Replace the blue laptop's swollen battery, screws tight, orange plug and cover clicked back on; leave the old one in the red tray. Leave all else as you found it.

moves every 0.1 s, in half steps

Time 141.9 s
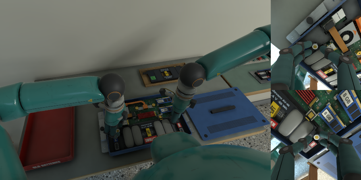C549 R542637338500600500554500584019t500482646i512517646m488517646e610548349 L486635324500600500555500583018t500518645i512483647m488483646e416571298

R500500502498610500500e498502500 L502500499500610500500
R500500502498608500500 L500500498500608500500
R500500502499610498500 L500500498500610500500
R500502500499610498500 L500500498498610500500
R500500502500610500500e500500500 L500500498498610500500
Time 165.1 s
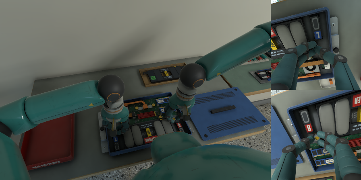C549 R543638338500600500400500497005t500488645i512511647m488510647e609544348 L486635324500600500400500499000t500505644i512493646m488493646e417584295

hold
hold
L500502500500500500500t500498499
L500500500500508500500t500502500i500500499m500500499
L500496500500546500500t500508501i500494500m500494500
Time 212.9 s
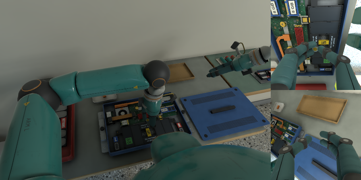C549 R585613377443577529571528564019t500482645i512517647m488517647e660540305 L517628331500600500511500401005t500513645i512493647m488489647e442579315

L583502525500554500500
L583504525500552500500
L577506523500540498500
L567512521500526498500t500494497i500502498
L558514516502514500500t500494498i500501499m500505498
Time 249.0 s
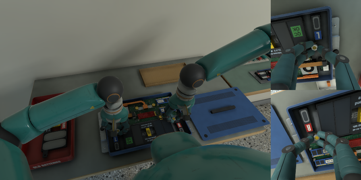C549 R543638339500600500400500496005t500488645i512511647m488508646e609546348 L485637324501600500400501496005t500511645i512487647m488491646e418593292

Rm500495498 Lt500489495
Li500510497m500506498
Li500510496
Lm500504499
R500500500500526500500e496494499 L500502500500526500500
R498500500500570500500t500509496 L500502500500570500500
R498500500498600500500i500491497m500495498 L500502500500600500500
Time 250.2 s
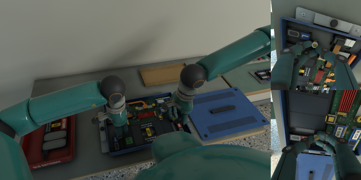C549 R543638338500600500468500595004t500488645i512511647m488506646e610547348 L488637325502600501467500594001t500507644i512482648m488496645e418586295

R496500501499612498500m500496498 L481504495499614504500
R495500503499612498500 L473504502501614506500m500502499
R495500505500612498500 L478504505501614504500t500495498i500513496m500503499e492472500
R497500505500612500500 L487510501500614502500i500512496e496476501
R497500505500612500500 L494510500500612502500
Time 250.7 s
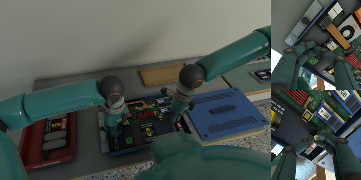C549 R543638338500600500566500575004t500488645i512511647m488506645e609548349 L487636324501600500566499575000t500504643i512490646m488496645e416579296

R496500507500612500500 L492510500500612502500
R496500507500612500500e500502500 L492510500500612502500
R498500508500610500500e500498500 L491510502500610502500
R498500508500610500500e502502500 L491510502500612502500
R500500508500612500500e504504499 L493510502502612500500
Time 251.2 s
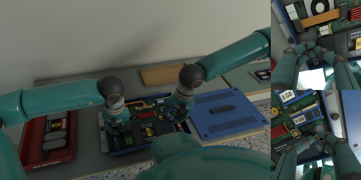C549 R542638338500600500598500481003t500488645i512511647m488506645e610550349 L487636323501600500598499481000t500505643i512491646m488497645e416575297

R500500508499612498500e504504499 L493512502502612500500
R502500507499612498500e504504499 L493510504500612502500
R502500507500612500500m500494498 L493510504500612502500
R502500507500610500500 L493510504502610500500
R503500505498610500500e504502499 L495510505502612500500
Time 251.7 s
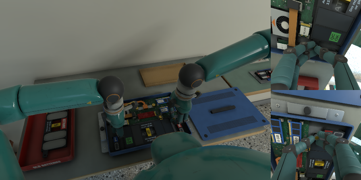C549 R542638339500600500532500405003t500489645i512511647m488507646e611552349 L486636323501600500532500405000t500505643i512491646m488497644e415571297

R503500505499612498500 L495510505501612502500
R503500503499612498500 L495510505500612502500
R503500503500612500500 L495510505500612500500
R504500501500612500500e504502499 L495510505500612500500
R502500500498610500500 L495510505502610500500
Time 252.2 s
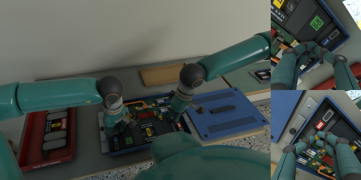C549 R543638339500600501434500425003t500489645i512511647m488507646e612553348 L485636323500600500434500425000t500504643i512490646m488496645e415568297

R500500500498586500500 L497510503500586500500
R500500502500542500500 L497510503500542500500
R500500502500510500500 L498510501500512500500
hold
hold
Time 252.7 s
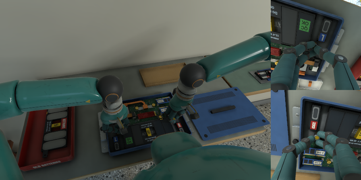C549 R543638339500600500410500456003t500489645i512511647m488507646e613554348 L485636324501600500410500457000t500504643i512490646m488496645e415567297

R500500502500500500500
Rt500508497i500492497m500495498 Li500507497
Rt500503499i500497499m500498499 Lt500500499i500504498m500499500
R500498502500492500500t500499500i500501500m500501500 L498508501500492500500t500508501i500497499m500492501
R500494502500454500500t500498500i500502500m500502500 L498502501500452500500t500514503i500493500m500487502
R498490501500412500500t500497500i500503500m500503500e496484499 L500498502500410500500t500515504i500492501m500487503
R498492501500394500500t500496500i500503499m500505500e494484499 L500496500500392500500t500512503i500493502m500491502e502502500
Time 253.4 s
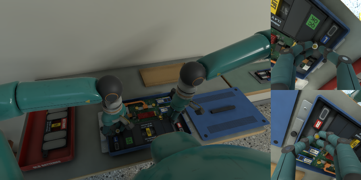C549 R543636339500600500438500422009t500486645i512515648m488509646e613552348 L485636324501600500438500422016t500517645i512484646m488485647e415568297

R498498501502388500500t500495500i500504499m500508500e496492499 L502498499500388500500t500504501i500497501
R498502500502388500500 L502500499500388500500m500499500
R498500500500388500500m500505501 L504500499500390500500t500499500
R498502500500390500500t500499500e496494501 L502502500500390500500
R498502500502388500500i500499500 L502500500500388500500
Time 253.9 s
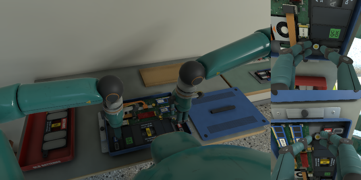C549 R543636339500600500536500407018t500482645i512518647m488517647e612551348 L486636324501600500537500407019t500519646i512482647m488483647e415570297

R499500498502388500500i500499500m500501500 L502500500500388500500
R499500498502390500500 L502500500500390500500
R499500498500390500500e496492501 L501500502500390500500
R500500498500388500500 L501502502500388500500
R500500498502388500500 L500502502500388500500e502508500
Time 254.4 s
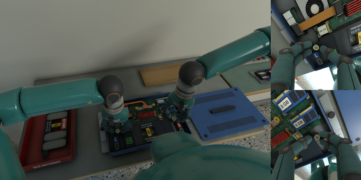C549 R542636339500600500599500485018t500482645i512517647m488517647e611549349 L486636324500600500599500485019t500519646i512482647m488483647e416574297

R500502498502390500500 L500500502498390500500
R500502498502388500500e496494501 L500500502500388500500
R500502498500388500500 L500502500500388500500
R500500498500390500500 L500502500500390500500
R502498500502390500500e499494498 L500500502500390500500
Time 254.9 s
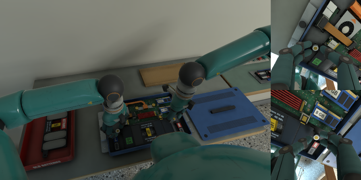C549 R542636338500600500562500578018t500482645i512517647m488517647e610549349 L486636324501600500562499578019t500519646i512482647m488483647e416578296

R502500500502388500500 L500500502500388500500
R502500500502388500500 L498500501500388500500
R502502499500390500500e498496500 L498502500500390500500
R502500499500390500500 L498502500498390500500
R502500500502388500500 L498500500500388500500
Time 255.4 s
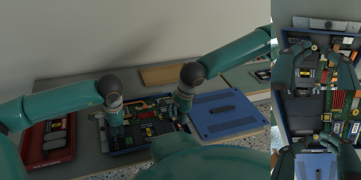C549 R543636338500600500463500593018t500482645i512517647m488517647e610547348 L485636325501600500463500593019t500519646i512482647m488483647e416582295

R502500500502388500500e498494500 L498500500500388500500e503510497
R502500500500390500500 L500500500500390500500
R500502502500390500500 L499502498500390500500
R500508502502388500500 L499508498500390500500
R500510502502396500500e494500500 L500510498500396500500
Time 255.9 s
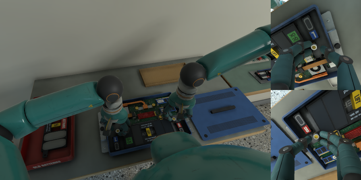C549 R543637339500600500401500515018t500482645i512517647m488517647e610547348 L485637324500600500401500516019t500519646i512482647m488483647e417587294

R500508500500436500500 L500508498500436500500
L500502500500476500500
R500502500500496500500
hold
hold
Rt500504500i500496500m500496500 Lt500495500i500505500m500504500
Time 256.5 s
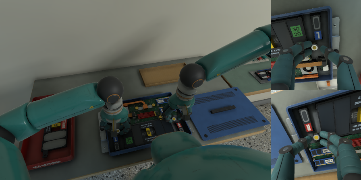C549 R543638339500600500400500496018t500482645i512517647m488517647e610547348 L485637324500600500400501496019t500519646i512482647m488483647e417589293

Rt500505500i500495500m500495500 Lt500494500m500505500
Rt500505500i500495500m500495500 Lt500494500i500506500m500505500
Rt500505500i500495500m500495500 Lt500494500i500506499m500505500
Rt500500499i500497500m500495500 Lt500494500i500507499m500505500
Rt500499500i500499500m500495500 Lt500499499i500502499m500505500
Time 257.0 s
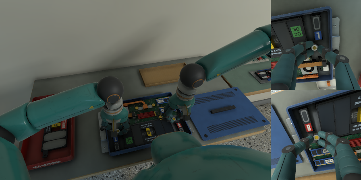C549 R543638339500600500400500496008t500486646i512513647m488511647e610547348 L485637324500600500400500496007t500512646i512486648m488489647e417589293

Ri500500499m500495500 Lt500500499m500505500
Rt500501500i500498499m500497500 Lm500506500
Rt500505498i500494498m500497498 Lt500496499i500504499m500502499
Rt500509496i500492497m500495497 Lt500492497i500507498m500504498
Rt500509496i500491497m500494497 Lt500488495i500509496m500506496
Rt500507497i500493497m500497498 Lt500488494i500510496m500508496
Rm500497499 Lt500489495
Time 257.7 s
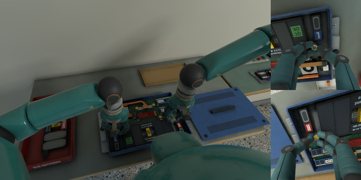C549 R543638339500600500400500496005t500487645i512511647m488506646e610547348 L485637324500600500400501496004t500511645i512487647m488492646e417589293

Lt500492497i500508498m500504498
Li500509497m500505498
Lt500490496m500506498
R500500500500508500500 L500502500500508500500t500489495i500510496m500507497
R500500500500548500500 L500502500500548500500
R500500500498588500500 L500502502500588500500
R500500498498606500500e500502502 L500502502500606500500
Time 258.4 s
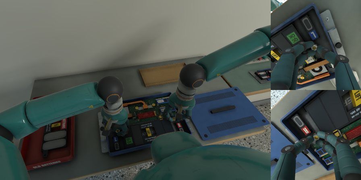C549 R543638339500600500408500540005t500487645i512511646m488506646e610548348 L485637324501600500408501539003t500510645i512487647m488492646e417587293

R499500498500610500500 L500502500500610500500
R498500500500612500500 L500500500500612502500
R498498500498612500500t500508497i500492497e500504500 L497502497500612502500
R496498499498612500500t500509496i500491497m500496498 L491504494500612502500
R496500501500612500500t500510496m500496498 L485504494499614504500t500494498i500514496m500501500
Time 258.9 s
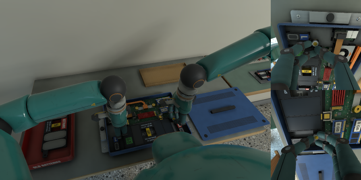C549 R543638338500600500489500599003t500488645i512511646m488505645e610549349 L489637324504600500488500599000t500504643i512483648m488497644e417583296

R495500503500610498500i500490496e500504500 L476504498501612506500t500498499i500512496m500499500
R495500503499610498500 L474504504501612504500t500498499i500510497m500501500
R495502503498612500500t500508497i500492496m500499500 L487508501500614502500t500497499i500511496
R495504503498612501500t500502499i500498499m500500501e500506502 L494510499499612504500m500503500
R495504505500612500500t500502500i500497499m500499500 L494510500501610502500t500496498i500507497m500503499
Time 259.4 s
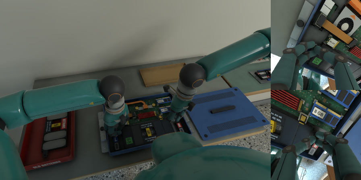C549 R543637338500600500580500560000t500491643i512508645m488504645e611550349 L487636324501600500580499560000t500504642i512490646m488496644e416578296

R495504505500612500500 L494510500500612500500e497482503
R497504505500612500500t500504499i500496499m500498499 L493510502500612502500e499480504
R498504508500612500500t500504498i500495498m500497498 L493510502500612502500
R498504508498610500500t500505498i500494498m500496498 L493510502500610502500
R498504508498610500500e502506500 L493510502500610500500
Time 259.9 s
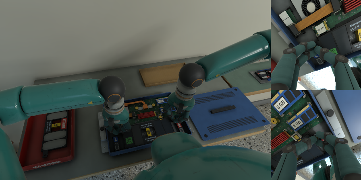C549 R543637338500600500592500461000t500494642i512508646m488505645e611552349 L487636323501600500592499460000t500505642i512491646m488497644e416573297

R498504508500612500500e500502500 L493508502500610500500
R500504506500612498500e502504500 L493508502502612500500
R500504506500612500500 L495508503502612500500
R500504506500612500500 L495508503500610502500
R502504507498612500500e504506499 L495508503500612502500
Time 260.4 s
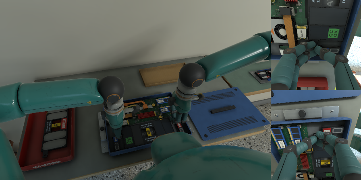C549 R543637339500600500512500401000t500494642i512508646m488506645e612554349 L486636323500600500512500401000t500505642i512491646m488497644e416569298

R503504505498612500500 L495508503500612500500
R503504505500612500500 L495508503500612500500
R501504504500612500500e502506500 L495508503500610500500
R501504502498612500500 L495508503500610500500
R501504502498604500500 L495508503500604500500
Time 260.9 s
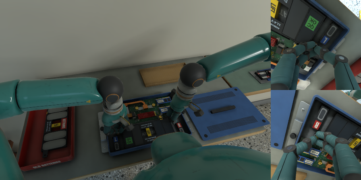C549 R543637339500600500420500440000t500494642i512508646m488506645e613555349 L485636324501600500420500440000t500505642i512490646m488497644e416566298

R501504504500564500500 L497508503500564500500
L497508503500524500500
R499504504500504500500
hold
hold
Rt500502499 Lt500495499
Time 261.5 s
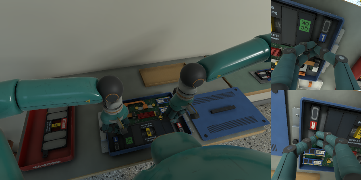C549 R543637338500600500410500457000t500494642i512508646m488506645e614556348 L485636324501600500410501457000t500505642i512490646m488497644e416566298

R499502504500490500500t500499500i500498498m500499499 L498506501500490500500t500499500i500503498m500499500
R499498504500452500500t500492502i500504500m500506500e496488499 L498502501500452500500t500508502i500497500m500492502e500496500
R499492504502412500500t500488503i500509501m500511501 L500496502500412502500t500514503i500493501m500487502
R499494504502390500500t500488503i500509501m500511502 L500496502501390502500t500515503i500492501m500488502
R498498501502388499500 L502500499502386500500t500509502
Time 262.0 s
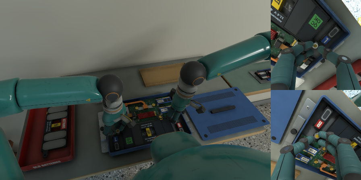C549 R543636339500600500446500416014t500484645i512515646m488514646e613554348 L485636324500600500446500416013t500516645i512485646m488486646e416566298

R498500500502388499500i500502500e494492500 L502500499500388500500t500503501
R498500500500388500500t500499500 L502500499500390500500i500499500
R498502500500388500500m500501500 L502500499500388500500
R499504498500388500500e496494501 L504502501500388500500i500501500
R499500498502388500500 L502502500500390500500
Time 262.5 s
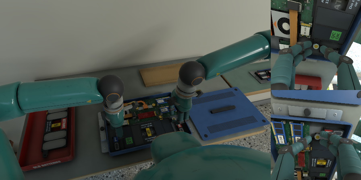C549 R543636339500600500546500411019t500481645i512518647m488517647e612552348 L486636324500600500546500411019t500519646i512482647m488483646e416569298

R498500500502390500500 L502500500500390500500
R499502498500390500500 L501500502500388500500
R500500498500390500500e496492501 L500502502500388500500e500508500
R500500498502388500500 L500502502500390500500
R500500498502388500500 L500500502500390500500
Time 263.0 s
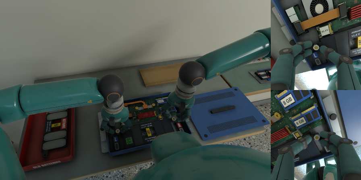C549 R542636339500600500600500495019t500481645i512518647m488517647e611551349 L486636324500600500600500495019t500519646i512483646m488483646e416572297

R500502498500388500500e496494499 L500500502500388500500
R500502498500388500500 L500500502500388500500
R500500498502390500500 L500500502500388502500
R500500498502390500500 L500502500500390502500
R502500500500388500500e498492500 L500502500500390500500
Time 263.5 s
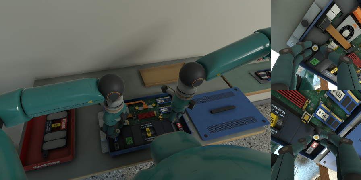C549 R542636338500600500554500584019t500481645i512518647m488517647e611550348 L486636325500600500554500584019t500519646i512483646m488483646e416576296

R502500500500388500500 L498502500500390500500
R502500500502388500500 L498500501500388500500
R502502499502390500500 L498500500500388500500e499508498
R502502500500390500500e498492500 L498500500500388500500
R502500500500388500500 L498500500500388500500
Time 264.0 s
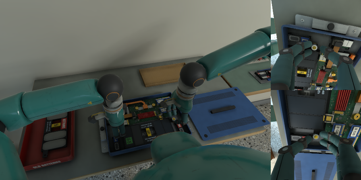C549 R543637338500600500454500589019t500481645i512518647m488517647e611549348 L485636325501600500454500589019t500519646i512483646m488483646e416580295

R500498502502388500500 L500500500500388500500
R502502500502390500500 L500502498500390500500
R501508502500390500500e496496501 L500508498500390500500
R500512502500396500500 L500512498500396500500
R500508502502434500500 L499508498500434500500
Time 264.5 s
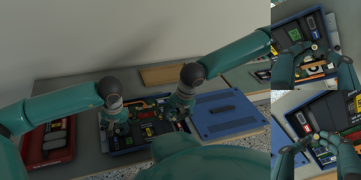C549 R543638339500600500400500507019t500481645i512518647m488517647e610548348 L485637324501600500400501507019t500519646i512483646m488483646e416586294

R500502500500476500500
hold
hold
Rt500504500i500496500m500495500 Lt500495500i500504500m500503500
Ri500495500 Li500505500m500504500
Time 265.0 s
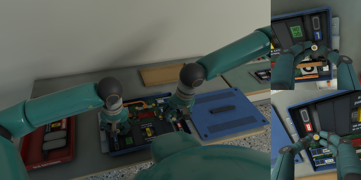C549 R543638339500600500400500496016t500483645i512516647m488515647e610548348 L485637324501600500400501497015t500516646i512484647m488484646e416586294

Rt500505500i500495500m500494500 Lt500495500i500505500m500504500
Rt500505500i500495500m500494500 Lt500495500i500501500m500504500
Rt500505500i500495500m500494500 Lt500495500m500504500
Rt500499500i500499500m500494500 Lt500495500m500504501
Rt500501499i500498499m500499499 Lt500498499i500502499m500501500
Rt500505498i500495498m500497498 Lt500495497i500506498m500503498
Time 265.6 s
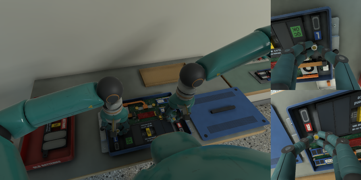C549 R543638339500600500400500496007t500486645i512512647m488508647e610548348 L485637324501600500400501497007t500511646i512485647m488488647e416586293

Rt500510496i500492497m500496497 Lt500491495i500509497m500506497
Rt500510496i500492497m500495498 Lt500489495i500510497m500507497
Ri500491497
Rm500498500
Rt500504499i500494498m500502501
Rm500503501
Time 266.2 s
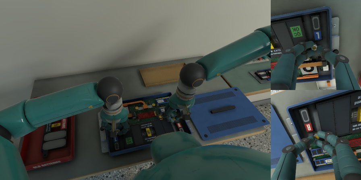C549 R543638339500600500400500496002t500489645i512511647m488504645e611548348 L485637324501600500400501497004t500510645i512487647m488491645e416586293

R500502500500508500500 L500502500500506500500
R500502498500546500500 L500502502500546500500
R499502498500588500500m500501500 L501502502500588502500
R499502498500608500500e498504501 L501502502500608502500
R498502500498612500500 L500500500498610500500
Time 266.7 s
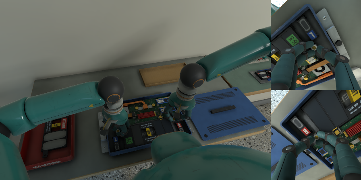C549 R543638338500600500413500548003t500489645i512511647m488506645e611549348 L485637325500600500413500549004t500510645i512486647m488491645e416584295

R496502499498612500500 L500502500498612500500
R496502499500612500500 L497504497500612502500
R496502501500614500500m500498500e498504500 L491504494500612502500
R496502501500614500500 L485504494499614504500t500498499i500511496m500499501
R493502502500612498500 L476504498501612506500t500499500i500512496
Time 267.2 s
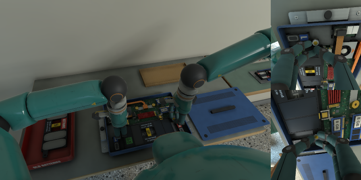C549 R544638338499600500498500600003t500488645i512511647m488505646e611550348 L489637324503600500498500600000t500503642i512484648m488494644e417580297

R493502502499612498500e500506502 L473506502501614506500t500498500i500511496m500501500e492474500
R495502505498612500500 L487508501500612502500t500497499m500502499
R494502507500612502500 L494508499500612502500t500497499i500506498
R494502507500612500500e500506502 L492508500500612502500t500496498i500507497m500503498
R496502507500612500500e500502500 L492508500500612502500
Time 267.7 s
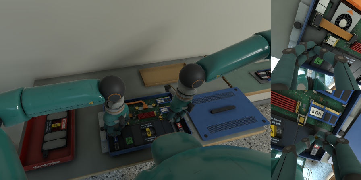C549 R543638338500600500586500551002t500489645i512510647m488505646e611552349 L487636324501600500586499551000t500504642i512490646m488494645e416574297

R496502507500612500500e502504500 L492508500500610502500m500503499
R498502508500614500500e502508500 L491508502501612502500
R498502508500614498500e502508500 L491508502501612502500
R500502508500612498500e502508499 L493508502500610502500
R500502508500612500500m500497498e504506499 L493508504500610502500
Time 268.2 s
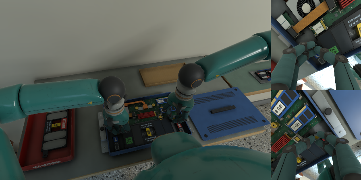C549 R542638338500600500587500451001t500490645i512509646m488506646e611554349 L487636323501600500587499450000t500505642i512490646m488495644e416570298

R502504507498612500500t500504499m500497499e506508500 L493508504500610500500
R502504507498612500500 L493508504500610500500
R502504507500612500500 L493508504502610500500
R503504505500612500500e504506501 L495508505502612500500
R503504503498612500500 L495508505502612500500
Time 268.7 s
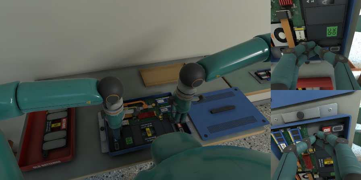C549 R543638339499600500502500400000t500491645i512509646m488507646e613556349 L486636323501600500501500400000t500505642i512490646m488495644e416567298

R501504502498614500500 L495508505500612500500
R501504502498612500500e502506499 L495508505500610502500
R501504502498612500500 L495508505502610500500
R501504502498604500500 L497508505502602500500
R500504502500564500500 L497508503500564500500
